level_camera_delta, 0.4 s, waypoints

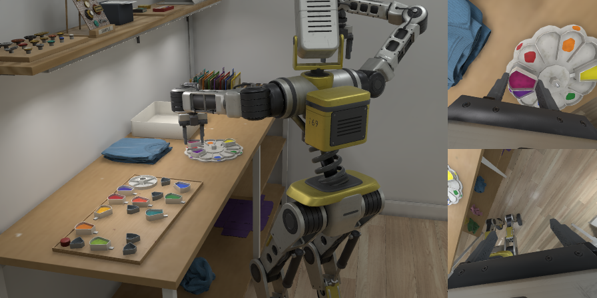R 425 434 2085, 0 100 0, 88 0 47, 110. L -138 751 2047, 0 100 0, 98 0 19, 55. Base. Camera 1588, -1 36 93, 100 2 0

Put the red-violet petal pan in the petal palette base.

R499500500 L499521500501500500495 B501500500
